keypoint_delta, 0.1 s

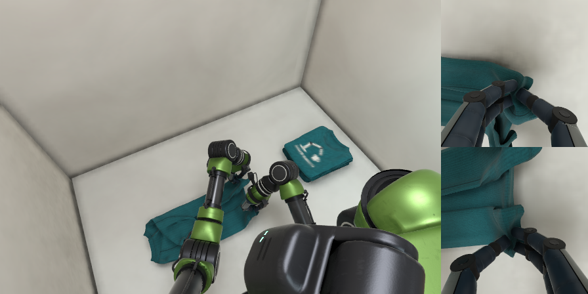R 85 1029 452, -9 100 4, 92 7 40, 0, tips 0 -13 145, 12 4 147, -12 4 146. L 28 1029 575, -6 100 -3, 88 6 47, 0, tips 0 10 144, 12 -4 147, -12 -4 146. Base. Camera 1107, -3 82 58, 100 4 0

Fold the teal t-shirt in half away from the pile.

R486478488495498505495498505t500533480i500474484m500475485 L484478492499499499499499499t500469481i500527484m500525485 B500500500
